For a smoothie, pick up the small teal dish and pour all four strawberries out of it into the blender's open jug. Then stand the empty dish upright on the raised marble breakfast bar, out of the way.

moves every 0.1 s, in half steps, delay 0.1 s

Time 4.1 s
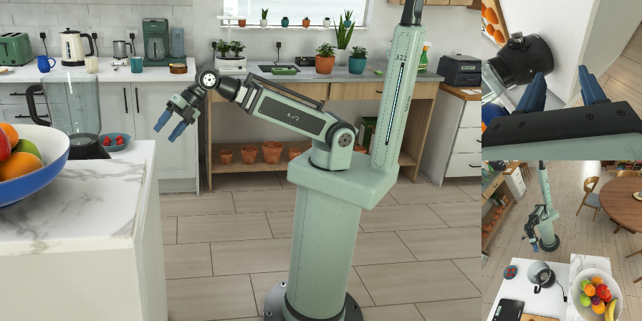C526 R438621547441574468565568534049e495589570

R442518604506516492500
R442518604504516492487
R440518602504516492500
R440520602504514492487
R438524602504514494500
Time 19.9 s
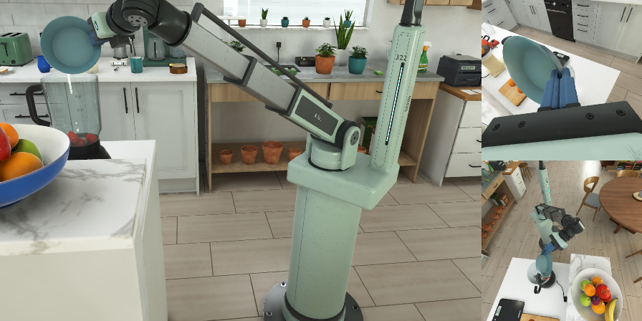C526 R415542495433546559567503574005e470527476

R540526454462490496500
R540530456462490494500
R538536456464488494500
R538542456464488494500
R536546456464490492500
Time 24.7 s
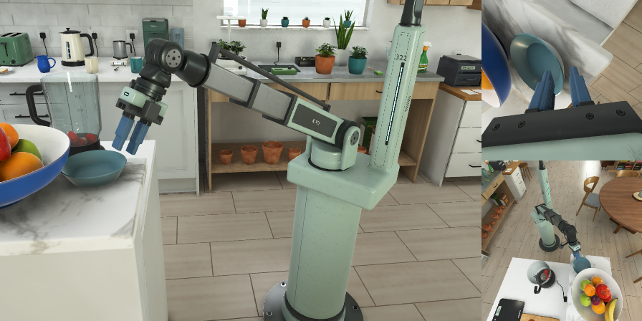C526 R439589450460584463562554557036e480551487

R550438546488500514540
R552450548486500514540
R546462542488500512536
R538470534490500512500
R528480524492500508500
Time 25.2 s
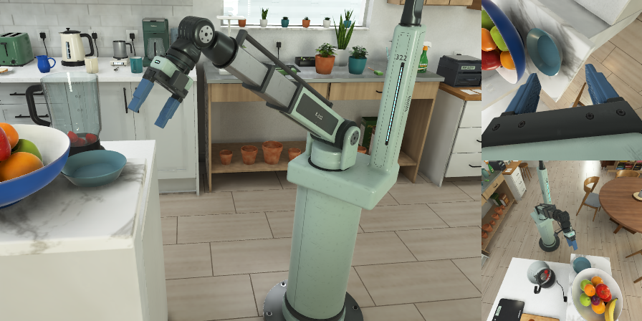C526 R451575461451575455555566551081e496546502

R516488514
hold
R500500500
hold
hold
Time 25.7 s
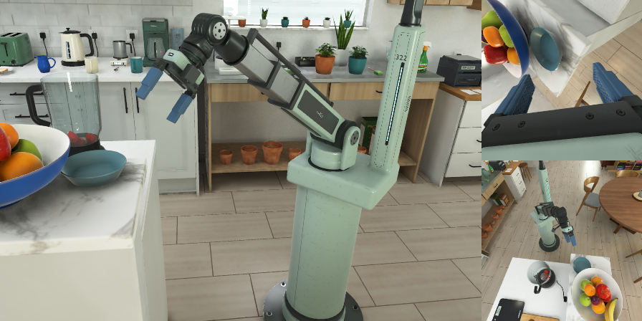C526 R454573464449572453553569549094e499546505

hold
hold
hold
hold
hold
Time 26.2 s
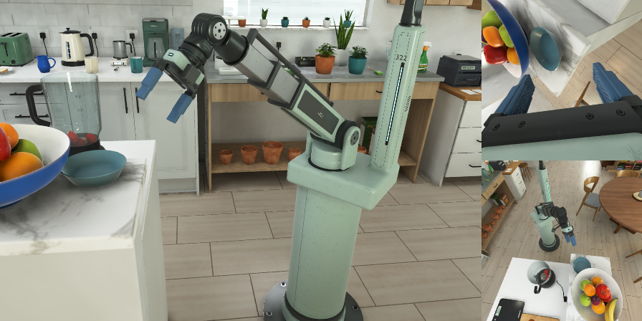C526 R454573464449572453553569549094e498546505

done
